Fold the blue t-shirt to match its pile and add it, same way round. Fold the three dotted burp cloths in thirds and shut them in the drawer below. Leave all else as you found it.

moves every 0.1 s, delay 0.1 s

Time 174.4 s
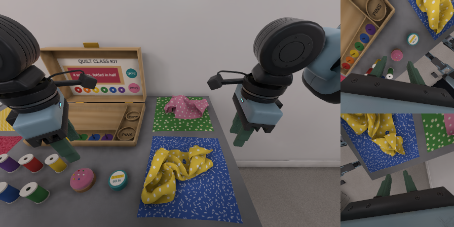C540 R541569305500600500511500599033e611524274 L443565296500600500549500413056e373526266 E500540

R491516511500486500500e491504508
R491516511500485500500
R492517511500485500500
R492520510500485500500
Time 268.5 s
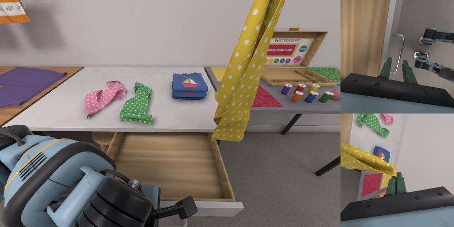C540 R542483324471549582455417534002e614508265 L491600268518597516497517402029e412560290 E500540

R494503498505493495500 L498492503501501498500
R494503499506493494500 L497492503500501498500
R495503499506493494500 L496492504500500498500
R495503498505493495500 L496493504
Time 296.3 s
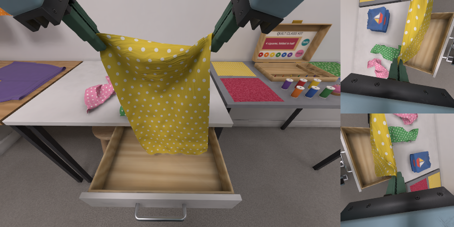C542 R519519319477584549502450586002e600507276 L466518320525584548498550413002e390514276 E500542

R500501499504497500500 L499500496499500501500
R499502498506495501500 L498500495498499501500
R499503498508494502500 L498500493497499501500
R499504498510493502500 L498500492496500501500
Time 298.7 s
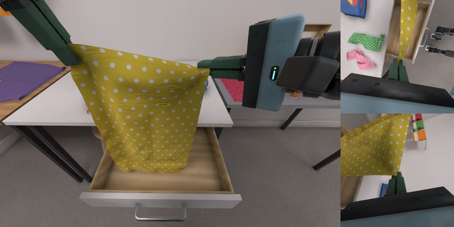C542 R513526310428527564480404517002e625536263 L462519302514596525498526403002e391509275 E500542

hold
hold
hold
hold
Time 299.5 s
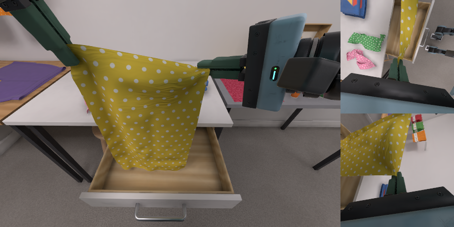C542 R513526310427527563480404517002e626536263 L462519302514596525498526403002e391509275 E500542

hold
hold
hold
hold
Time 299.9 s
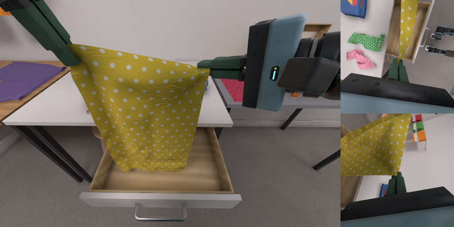C542 R513526310427527563480404517002e626536263 L462519302514596525498526403002e391509275 E500542

hold
R500502500 L500502499
R500505500 L500504499
R500509501 L500508500
R500512501501500501500 L500512501
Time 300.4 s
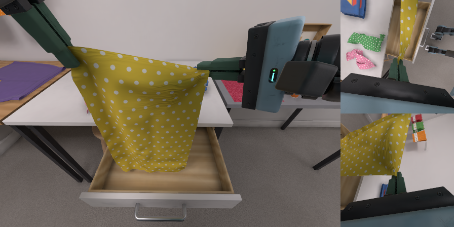C542 R513527311427527563480404517002e626537263 L462520301514596525498526403002e390510275 E500542

R500515502 L500515502
R500518503 L500517503
R500518504 L500517504
R500517506 L500516505
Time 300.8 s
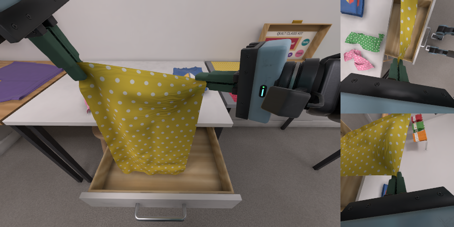C542 R513534312427525563481403517002e626542263 L462527303514596525498526403002e389514276 E500542

R500515509 L500515507499500500500
R500514512 L500514511
R501513515499501499500 L500513515499500500500
R501512517 L500511517498500500500
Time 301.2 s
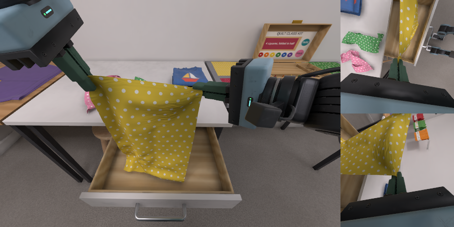C542 R513541316427526563481403517002e626546263 L462533307514596524498525403002e388518277 E500542

R500511518 L500511518e502504503
R501511518 L500512518499500500500
R501512517 L500512517
R500513516500500499500e497501503 L500513515499500500500
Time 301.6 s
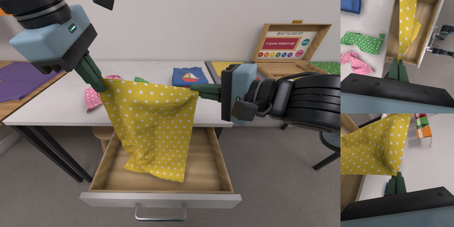C542 R513546324428527564480404518002e625549264 L462539315514596522498523403002e390521279 E500542

R500513515 L500513515
R500512514 L500513515499500499500
R501513514499500499500 L500513515
R501514515 L500513514499500500500
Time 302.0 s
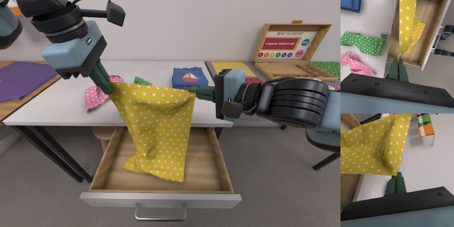C542 R513552330428528563479404518002e623550266 L462545321515597521498521402002e391525281 E500542

R500513515 L500513514
R500514514 L500514514499500500500
R501514514 L500514514
R501514514499500499500 L500514514499499500500
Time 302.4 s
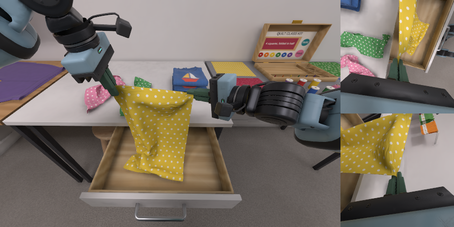C542 R513558337428529563478404519002e622552267 L462551328515597519498520402002e392528283 E500542

R500513514 L500513513
R500513513 L500513513499500500500
R501512511 L499512511
R501510509 L500510508499500500500
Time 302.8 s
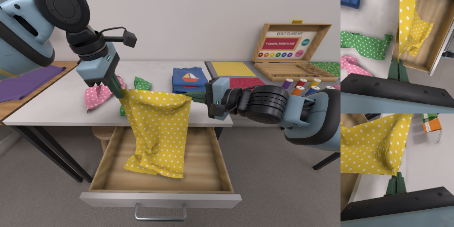C542 R513564343428530563478405520002e620554269 L463557334514597518498518402002e394531284 E500542

R500506505 L500506505
R500504503 L500503504
hold
hold
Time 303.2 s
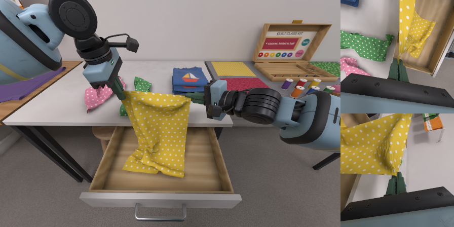C542 R514567345428530563478405520002e619555270 L463559336514597517498518402002e395532285 E500542

hold
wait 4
R501498498 L500498498
R501495496 L500495496
R500490492501500501500 L499490493
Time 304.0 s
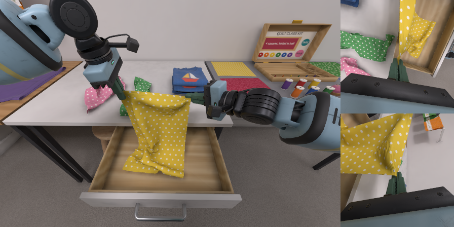C542 R514566344428530563478405520002e619554269 L463559335514597517498518402002e395531285 E500542

R500485488502499501500 L499486490e496490497
R501481483502499502500 L499481485500500500500
R501477479502499503500 L499478482501500500500
R501476477502499503500 L499476480
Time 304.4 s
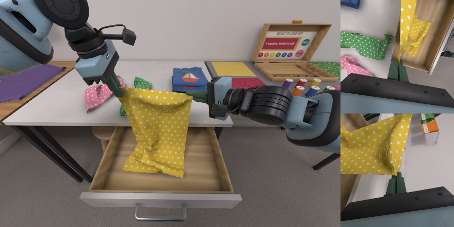C542 R514560340427527563479404518002e621553267 L462553331514597518498518402002e393528283 E500542

R501476477503499503500 L499476479
R500476477503499503500 L499477478500500500500
R501477476502499502500 L499477478501500501500e495485492
R500476476502498502500 L499477477e494477488
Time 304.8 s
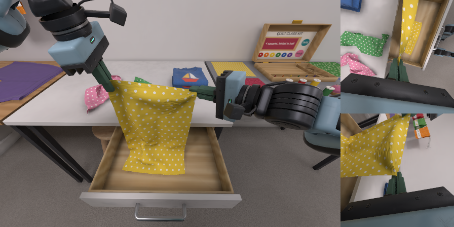C542 R514548328425521563484402513002e626551263 L462541321514597519498520402002e391521280 E500542

R500476475503498503500 L500478476500500500500e493478487
R500477475503497503500 L500479476501500499500
R500479475502497503500 L500480475501500500500
R500479475502496503500 L499480475501500500500
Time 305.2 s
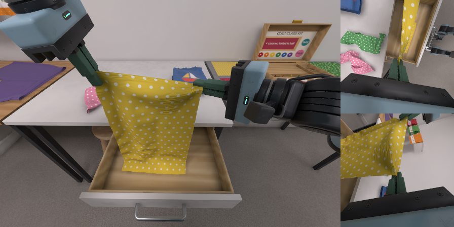C542 R514539318422516561487401510002e628548261 L462533311514597521498522402002e389515276 E500542

R500480475502496503500 L500481475501500500500
R500483478502497503500 L500484478
R500487483502498502500 L500488483
R500491489501498501500 L500492489500500500500
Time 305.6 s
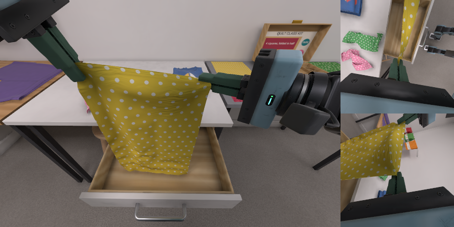C542 R514530307419510557492401506002e631545257 L461524300514596523498523403002e388509273 E500542

R500495494 L500495493
R500498497
hold
L500500500
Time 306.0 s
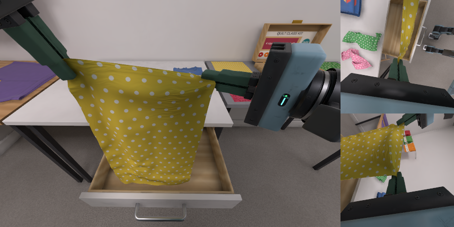C542 R514528304418510556492400505002e631544256 L461522297514596523498524403002e388509272 E500542

hold
hold
hold
hold
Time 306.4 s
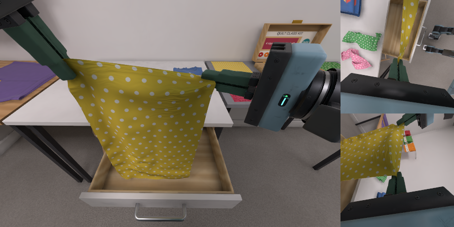C542 R514528304418510556492400505002e631544256 L461522297514596523498524403002e388509272 E500542

hold
hold
hold
hold
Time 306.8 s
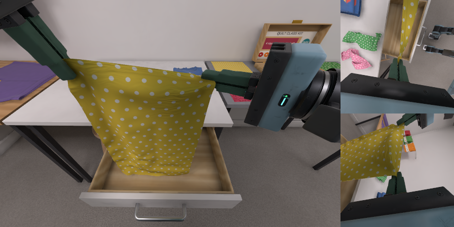C542 R514528304418510556492400505002e631544256 L461522297514596523498524403002e388509272 E500542

R500502500 L499502500
R500505500 L499505500
R500510501501500501500 L500509501
R500513502 L500512502
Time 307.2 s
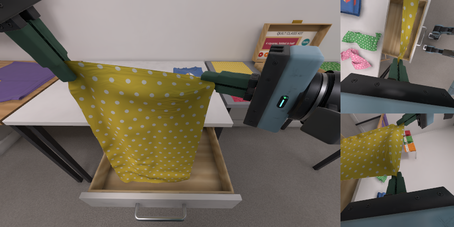C542 R513529304418509556492400505002e631546256 L461524297514596523498524403002e387510273 E500542

R501513505 L500513505e495505499
R501512508500501501500 L500513508
R500510514501503501500 L500510514499501500500
R500508519501504501500e496507506 L500508520497501500500
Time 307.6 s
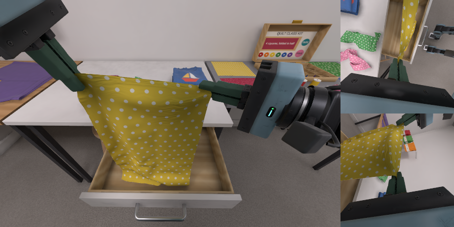C542 R514535307418508557494400505002e630551256 L461529300514596523498523403002e387513273 E500542

R501507523500504501500 L500507523497500500500
R501506523500504501500 L500507523498499500500
R500507522501503500500 L500507521498500500500
R500507521501502500500 L500508520498500500500
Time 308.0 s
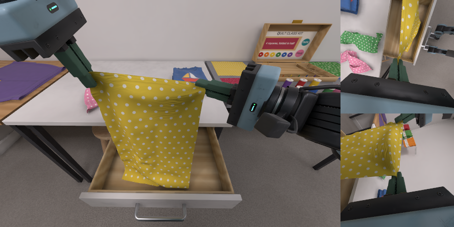C542 R514538317422506562495400504002e628553259 L462532310514597519498519402002e390515277 E500542

R500508520500502501500 L500509520498500500500
R501509519500502501500 L500509520
R501509519501502501500 L500509520498500500500e505502504
R501510520501502500500 L500509520
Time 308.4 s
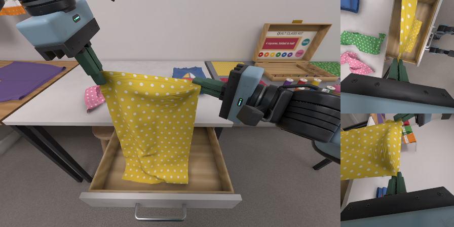C542 R514541326423506564496400504002e625557262 L462536319514598516497516401002e392517279 E500542

R501510520500502500500 L500510519499500500500
R500510519500502500500 L500511519499500500500
R500510519 L500511519498500500500
R500511519500501500500 L501510519
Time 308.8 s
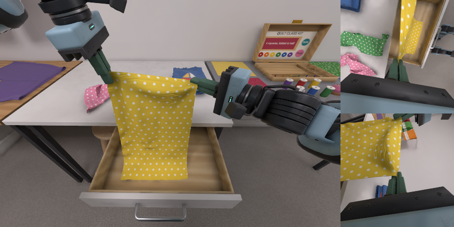C542 R514546334425505566496400503002e623559264 L462541327514598513497514401002e396519282 E500542

R500512519500502500500 L501511518499500500500
R501512518 L500512518
R501511518500501500500 L500512519499500500500
R501512519499501499500 L500512519
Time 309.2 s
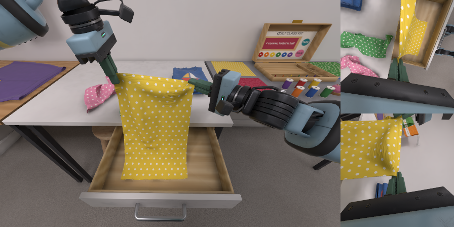C542 R514551342426505567496400504002e621561266 L462545335514598512497512401002e398522284 E500542

R500512519499501499500 L500512519499499500500
R500512518 L500511518
R501512518 L500511518499500500500
R501512517 L500511517e510503505
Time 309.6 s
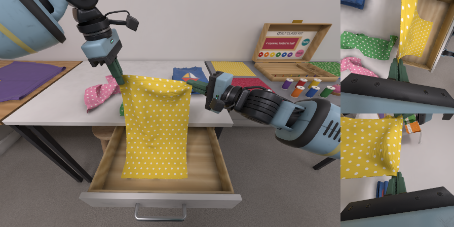C542 R514557351427507568495400505002e617562269 L462551344514599510498510401002e404525288 E500542

R500509515499501499500 L500510514e508502504
R500508512 L500508511500500500500e507500503
R500505508 L500505508
R501503504 L500502505
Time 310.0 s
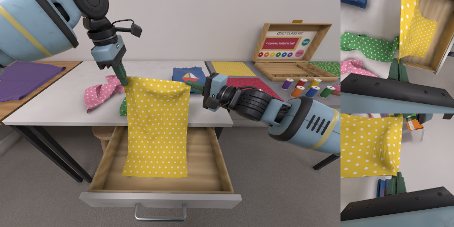C542 R514560356428508568494400506002e615561271 L463555349514599509498509400002e407525289 E500542

R501500501
hold
L500500500
hold
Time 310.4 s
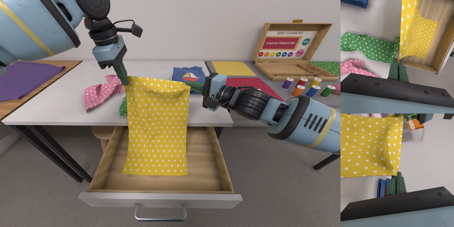C542 R514561357428508568494400506002e615561272 L463555351514599509498510400002e408525289 E500542

hold
R500500500
hold
hold
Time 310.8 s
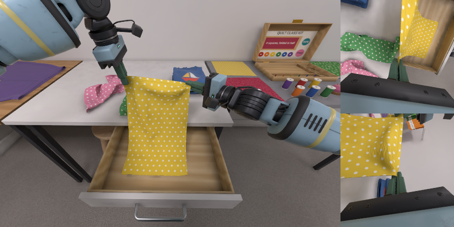C542 R514561357428508568494400506002e615561272 L463555351514599509498510400002e408525289 E500542

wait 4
R500500498 L500500498499500500500
R500500495 L500500495
R500501491499500499500 L500500490499500500500
R500502486 L499501485498500500500
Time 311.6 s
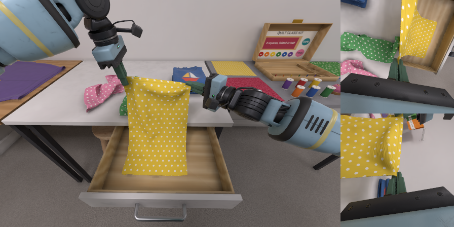C542 R514561356428509568494400506002e615562271 L463555349514599508498509400002e407525289 E500542

R500502481499499499500 L499502481497500500500
R501503479499499499500 L500502479497500500500
R501504479498500498500 L500503478497500500500
R500506479498500498500 L499504478497500499500
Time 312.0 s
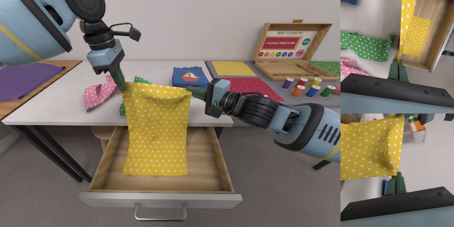C542 R514562346427512568491401509002e619563267 L462556339514599505498505400002e401526287 E500542

R499507479498499497500 L499506479496500499500
R500509480497499496500 L500508480495500500500
R501513482496499496500 L500511482496500500500
R500517483496499496500 L500515483496500500500e491505496
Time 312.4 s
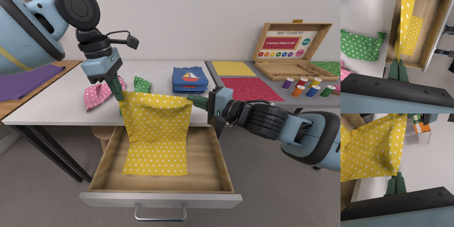C542 R514565339427518566487402512002e621563265 L462559332514599500498500400002e398528285 E500542

R499520484496499496500 L500518483495500500500
R500521484497499496500 L500519483496500500500
R500522484497499496500 L500520483496500500500
R500521484496499495500 L499519484496500500500
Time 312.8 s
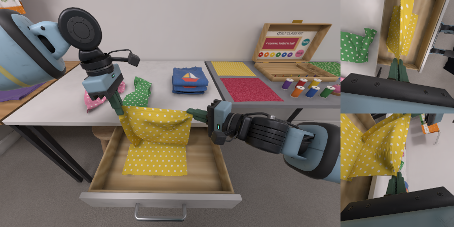C542 R514576331428526564480403517002e623565261 L462569323514599493498494400002e393534284 E500542

R500520484496498495500 L500517483496500500500
R500518483496497495500 L500516482496500500500
R500518483495497494500 L500516482496500500500
R500518483495498494500 L500516482496500500500
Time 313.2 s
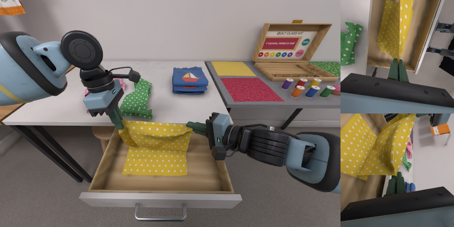C542 R514584323428536559472407523002e625564260 L462576316514598488498488401002e390538282 E500542

R500518483495497494500 L499516482496500500500
R501518483495497494500 L499516482496500500500
R500517484496497494500 L500515483496500500500e494505496
R500517485496498494500 L500514483497500500500
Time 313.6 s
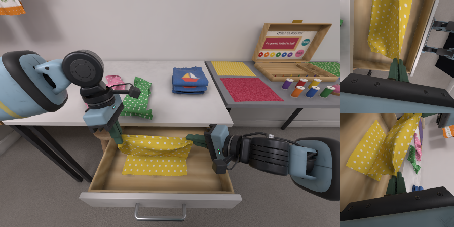C542 R514591317429545554465411527002e626564259 L462583309514598483498483401002e388541281 E500542

R500516485495498493500 L499513484498500500500
R500515486495498493500 L499513486498500500500
R501512489496499494500 L500511488498500500500
R501510491497499496500 L500509490498500500500
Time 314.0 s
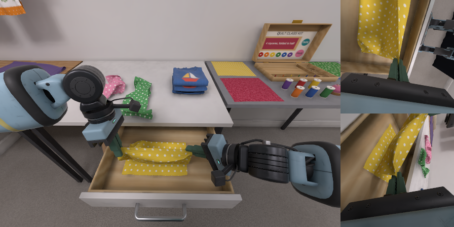C542 R514598310432556548455417532002e625563260 L462589302514597480498480402002e385544279 E500542

R500507494498499497500 L499505494
R500504497 L499503497
hold
R501501499500500499500
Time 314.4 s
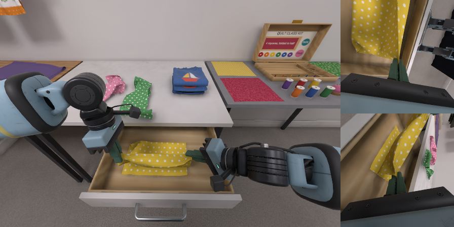C542 R513600308433558547453418533002e625563261 L462591300514597479498479402002e384545279 E500542

hold
hold
R497498500 L497499495499500500500
R493496499500499499500 L494499490
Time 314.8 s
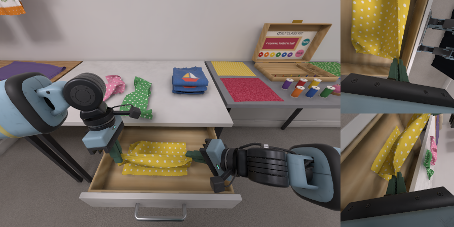C542 R513600307433558546452419533002e624563261 L461591299514597478498478402002e384545278 E500542

R491496499 L493498489499500500500
R491496498499499500500e494496508 L493498489498500500500
R492496498499499500500 L493499489
R492496498500498500500 L494499490499500500500
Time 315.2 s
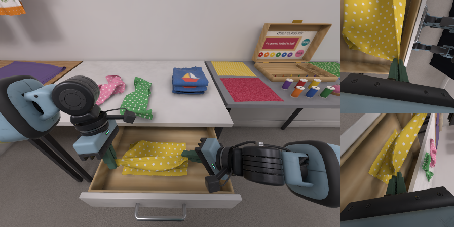C542 R509599307433559545451419533002e622563264 L459591294514596477498477403002e381546276 E500542

L496499493499500500500
R498499500
hold
hold
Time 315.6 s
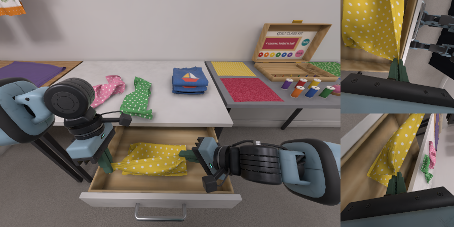C542 R508598306432559544451419532002e621562266 L457590292514596476498476403002e379546274 E500542

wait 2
R501500500500500499500
hold
L500500501
R501501500499501499500 L501501503
R503502501499501498500 L502502506500500501500
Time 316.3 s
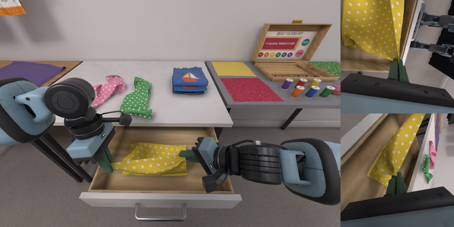C542 R508598307433559544450419532002e621562266 L457590293514596476498476403002e380546275 E500542

R505503501498502497500 L502504509501501502500
R507506502497502496500 L503506512502501502500
R507507504497503495500 L503508515502500502500
R506508506497503495500 L503509517502500502500e508499507
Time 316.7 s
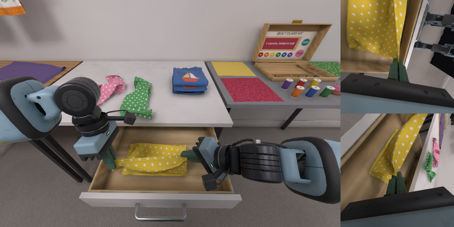C542 R510600307437564544448423536002e620561266 L459593297511597478498478403002e383547278 E500542

R504509507497503496500 L501510518503501501500
R502509509498503496500 L500511518504501501500
R501509511498503497500 L499514517504500501500
R501510514498503497500 L499515516504500501500
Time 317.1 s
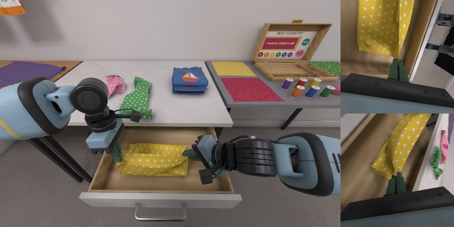C542 R511603310442569544445427541002e619561268 L459596304509598481497481402002e385547279 E500542

R501510516498503497500 L499515516504500501500
R501510516498503498500 L499515516504500502500
R501510516498504498500 L499515516505500501500
R501510516498504498500 L499515517505500501500
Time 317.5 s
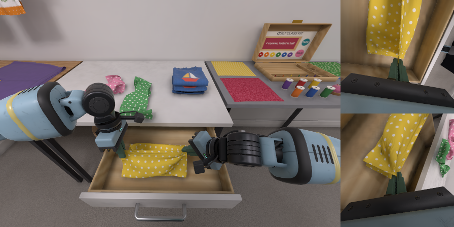C542 R512608318447572544445431547002e615562272 L459604312507599488498488401002e388550281 E500542

R500509515499503498500 L498514517504500501500
R501509514499503498500 L499513517505500501500
R501509514499503498500 L499513518505500501500e505501503
R500509514499503498500 L499513518505500502500
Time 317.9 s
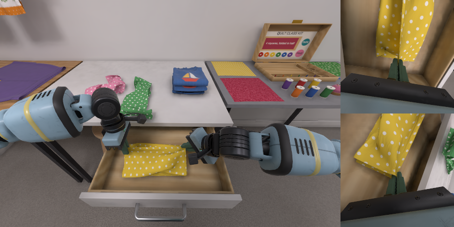C542 R512612324451575545445433551002e611563274 L459610319506600495498495400002e390552282 E500542

R500509514499503498500 L499511518505500502500
R501508513499503499500 L500511516504500501500
R501506510499503499500 L500509513503500500500
R500504507499502499500 L499506510503500501500
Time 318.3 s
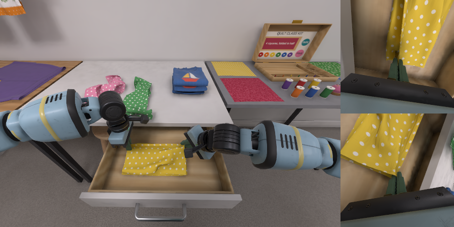C542 R512616330455576546446435554002e608565276 L459616327504600501498501400002e393554283 E500542

R500502505 L500503507
R501501503 L500501503501500500500
L500501501
hold
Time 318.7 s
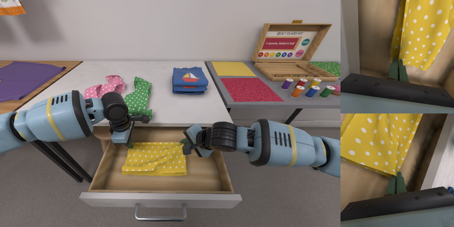C542 R512617332456577546446436555002e607565276 L459617329503600503498503400002e393554284 E500542

hold
hold
hold
R500500500500500500519 L500499500500500500519
hold
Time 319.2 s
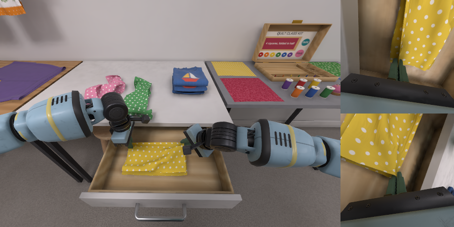C542 R512617332456577546446436555009e608565276 L459617329503600503498503400010e394554284 E500542

L500500500
hold
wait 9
R502499500 L500499502
R504496499 L499498505
